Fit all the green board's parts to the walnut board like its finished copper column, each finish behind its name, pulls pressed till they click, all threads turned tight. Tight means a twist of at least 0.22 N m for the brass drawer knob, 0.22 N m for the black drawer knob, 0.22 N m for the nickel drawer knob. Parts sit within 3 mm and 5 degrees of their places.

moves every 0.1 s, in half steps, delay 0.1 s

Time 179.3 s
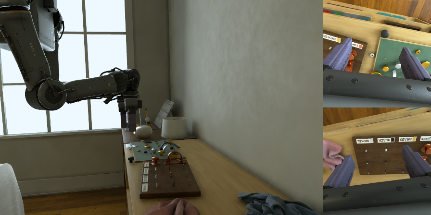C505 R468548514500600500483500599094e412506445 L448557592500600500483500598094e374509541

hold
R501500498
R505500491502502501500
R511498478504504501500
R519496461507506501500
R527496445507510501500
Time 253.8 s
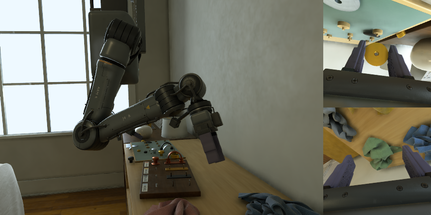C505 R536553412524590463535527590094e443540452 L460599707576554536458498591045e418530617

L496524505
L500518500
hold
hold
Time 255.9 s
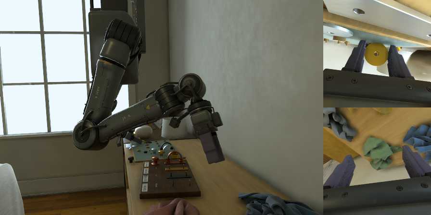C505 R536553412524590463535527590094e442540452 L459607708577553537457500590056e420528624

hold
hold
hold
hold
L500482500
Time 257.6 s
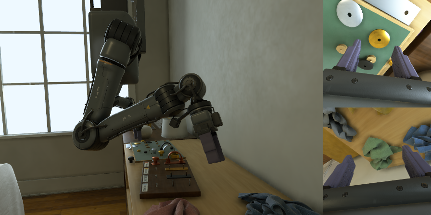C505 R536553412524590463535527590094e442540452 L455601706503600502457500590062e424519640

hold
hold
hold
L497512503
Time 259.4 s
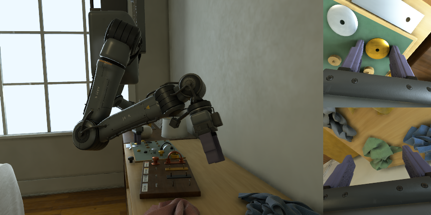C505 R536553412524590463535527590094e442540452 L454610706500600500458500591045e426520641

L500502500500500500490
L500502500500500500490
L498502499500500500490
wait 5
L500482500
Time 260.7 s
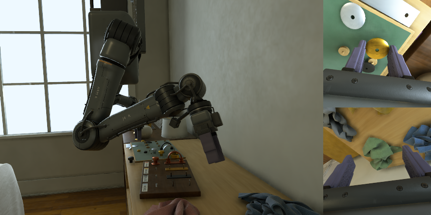C505 R536553412524590463535527590094e443540452 L458596704500600501459499591045e420515642

L571450439497548500500e471446528
L585474425497554500500e484442536
L589490420497552500500e500436547
L590496419498552499500e519440552
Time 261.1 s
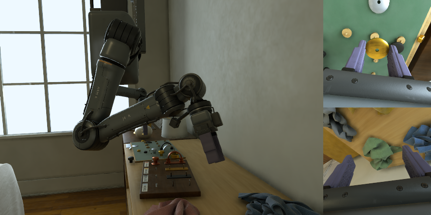C505 R536553412524590463535527590094e442540452 L475589689499600501496499600045e417502650

L590498419498550499500e538450552
L590498419498550499500e553462549
L589496418498552499500e564476542
L584496417498552499500e572478539
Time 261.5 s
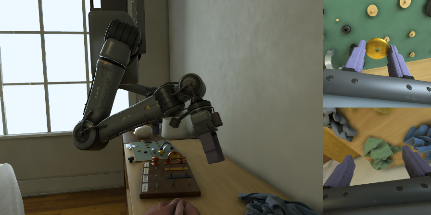C505 R536553412524590463535527590094e442540452 L495589671500600501534499594045e427493661

L578496412497554500500e584466543
L567494413497552500500
L557494412500552500500
L546496403500554500500e560522503
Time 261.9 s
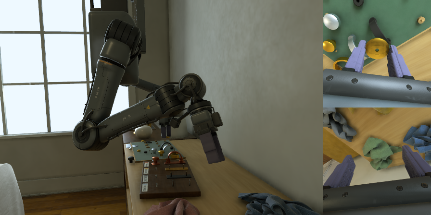C505 R536553412524590463535527590094e443540452 L510588652500600500568500573045e445490667

L540496395498556499500e556532495
L528496391498558499500e560528493
L516496389500558500500e563526493
L504496389500556500500e564526488
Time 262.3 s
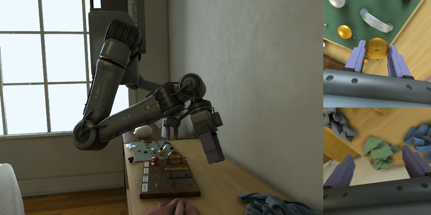C505 R536553412524590463535528590094e443541452 L516587627500600500593500536045e458496666

L492496387499554502500e564526485
L479496387499554502500e566526479
L471496388500552500500e570526475
L464496393500550500500e575528469
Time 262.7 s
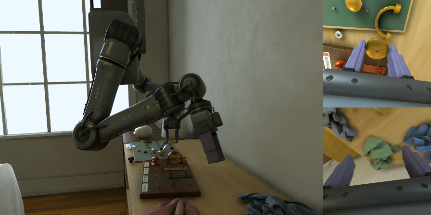C505 R536553412524590463535528590094e442540452 L513586602500600500600500495045e473502661

L460496397499546502500e585522463
L458498398499546502500e606512453
L456498396499546502500e627502434
L454496395499548502500e640496408
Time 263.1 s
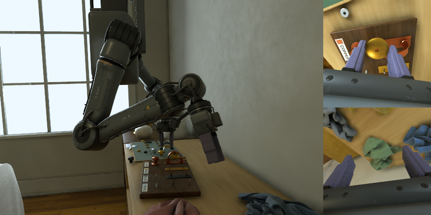C505 R536553412524590463535527590094e443541452 L504585579500600499592499460045e496506650

L453496394502550501500e643498380
L456506399502550501500e625496362
L460524407502548501500e596496362
L468542429499536502500e560496386
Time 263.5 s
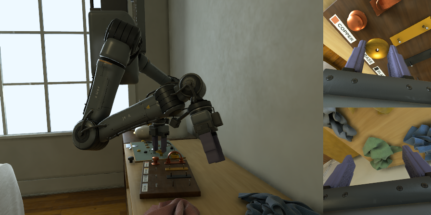C505 R536553412524590463535528590094e442540452 L494587556500600500570500429045e524505621

L479556457499518502500e529502433
L488554480e503512471
L496542492
L500526497
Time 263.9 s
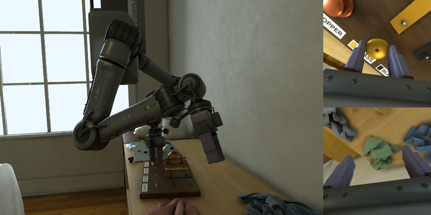C505 R536553412524590463535527590094e443540452 L492599550500600500564500423045e526507612

hold
hold
L500500500
hold
L500502500
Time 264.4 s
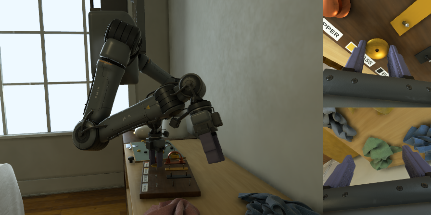C505 R536553412524590463535527590094e443540452 L491600550500600500564500423045e526507613

L500506500
L499510502
L499512502
L500512500
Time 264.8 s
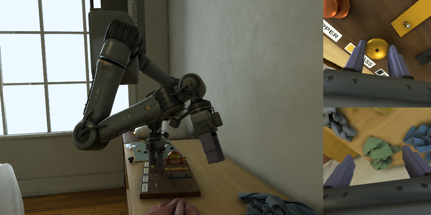C505 R536553412524590463535527590094e443540452 L491602550500600500564500423045e525508613

L498510499
L498510499
L500510500
L502510501
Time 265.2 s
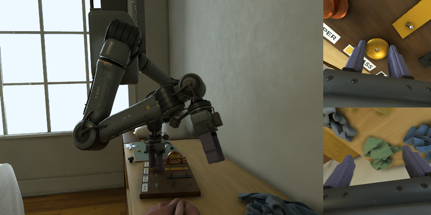C505 R536553412524590463535527590094e443540452 L491605550500600500564500423045e524509613

L502510501
L500508500
hold
hold
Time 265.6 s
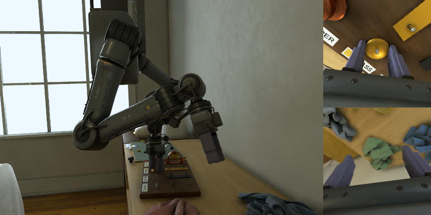C505 R536553412524590463535527590094e443540452 L491606550500600500564500423045e524510613

L500502500500500500514
hold
hold
hold
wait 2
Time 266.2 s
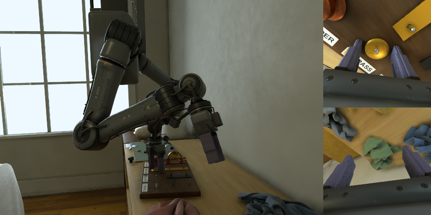C505 R536553412524590463535527590094e443540452 L491606550500600500564500423058e524510613

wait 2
R500498500 L500504500
R500490500e500490500 Le498494499
R500480500e500480500 Le494488498
R500474500e500472500 Le491484498
R500470500e500468500 Le491482498
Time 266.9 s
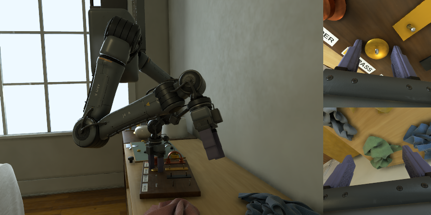C505 R536549412524590463535527590094e443537452 L491606550500600500564500423059e523507613

R498468499e500466500 Le490480497
R500468497e500466500 Le490480497
R501472498e500470500 Le493482496
R500478500e500476500 L500502500e494486495
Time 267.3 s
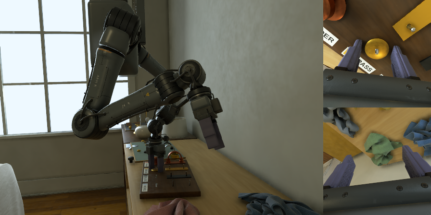C505 R536542412524590463535527590094e443529452 L491606550500600500564500423059e521503612

R500486500e500486500 Le497492497
hold
R500498500
hold
hold
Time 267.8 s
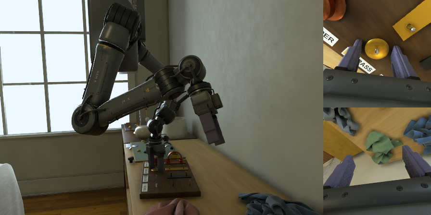C505 R536540412524590463535527590094e443528452 L491606550500600500564500423059e521501612

hold
L498502499e480514515
Le454532534
Le439540543
Le434540539
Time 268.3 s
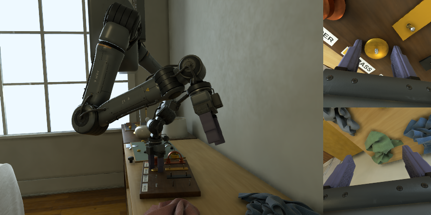C505 R536540412524590463535527590094e442528452 L491606550500600500564500423059e512507618

Le432538532
Le430536528
L500502500e430534522
Le429532517
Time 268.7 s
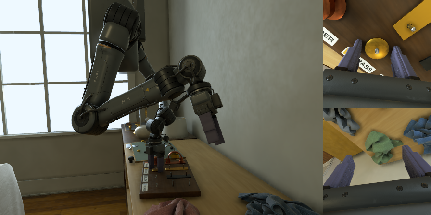C505 R536540412524590463535527590094e443528452 L491606550500600500564500423058e497515624

Le427530513
Le428526508
Le429524504
Le429522501
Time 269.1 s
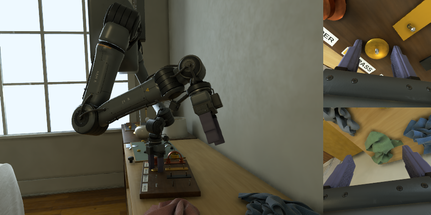C505 R536540412524590463535527590094e443528452 L491606550500600500564500423058e481521626

Le432518498
Le434516495
Le443512494
hold
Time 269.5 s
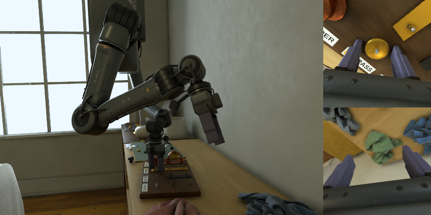C505 R536540412524590463535527590094e443528452 L491606550500600500564500423058e467525625

hold
L501502498
hold
hold
L501482498
